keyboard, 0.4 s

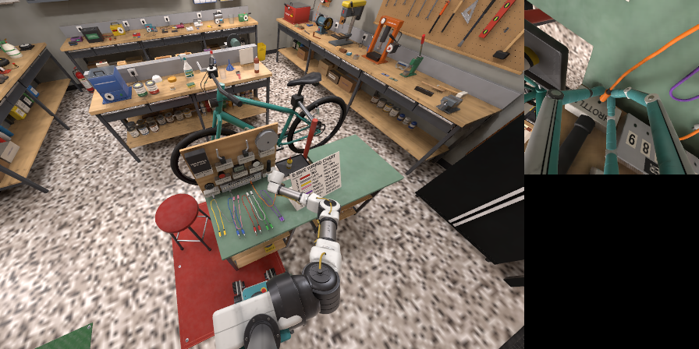R 56 1124 784, -10 84 54, -92 13 -38, 5, tips 0 -19 199, 4 1 200, -4 1 200. Base. Camera 1166, -1 81 59, 100 1 0

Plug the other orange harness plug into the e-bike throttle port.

> a1 w1 z10
